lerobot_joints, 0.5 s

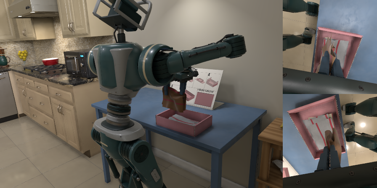R joints 106 43 -107 127 97 -71 -10, 346 -113 1024, -1 14 -99, -100 0 1, 4. L joints 95 16 -98 112 92 -82 5, 342 -1 1003, -1 0 -100, 100 0 -1, 5. Torso joints 455. Base. Camera -631 -847 1374, 64 71 -28, 73 -68 -7
{"right_j1.pos": 105.5, "right_j2.pos": 43.5, "right_j3.pos": -106.9, "right_j4.pos": 126.6, "right_j5.pos": 97.1, "right_j6.pos": -70.9, "right_j7.pos": -9.5, "right_grip.pos": 4, "left_j1.pos": 95.0, "left_j2.pos": 16.3, "left_j3.pos": -98.4, "left_j4.pos": 112.1, "left_j5.pos": 92.4, "left_j6.pos": -81.7, "left_j7.pos": 5.3, "left_grip.pos": 5, "t1.pos": 455.3, "forward.pos": 0.0, "left.pos": 0.0, "turn_left.pos": 0.0}

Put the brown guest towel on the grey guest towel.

{"right_j1.pos": 105.5, "right_j2.pos": 43.5, "right_j3.pos": -106.9, "right_j4.pos": 126.7, "right_j5.pos": 97.1, "right_j6.pos": -70.9, "right_j7.pos": -9.5, "right_grip.pos": 0, "left_j1.pos": 95.0, "left_j2.pos": 16.3, "left_j3.pos": -98.4, "left_j4.pos": 112.1, "left_j5.pos": 92.4, "left_j6.pos": -81.8, "left_j7.pos": 5.3, "left_grip.pos": 4, "t1.pos": 455.3, "forward.pos": -1.0, "left.pos": -8.2, "turn_left.pos": 0.0}
